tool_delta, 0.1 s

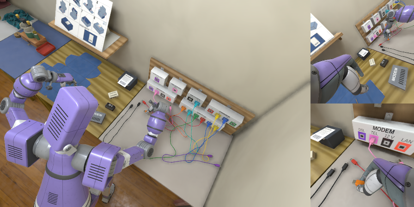R 67 1207 636, -56 82 -15, 35 39 85, 3, tips 17 34 124, 16 60 125, 7 45 63, -10 43 56. L -437 988 664, 1 100 0, -77 0 -63, 15, tips 15 -25 124, 15 -68 125, 6 -43 75, -10 -40 67. Base. Camera 1251, 9 86 50, 99 -10 0

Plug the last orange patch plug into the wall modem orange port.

R494506500495499519497t501511496i502489496m500500500r500500500 L500500500500500500501t500501500i501500500m500500500r500500500 B500500500
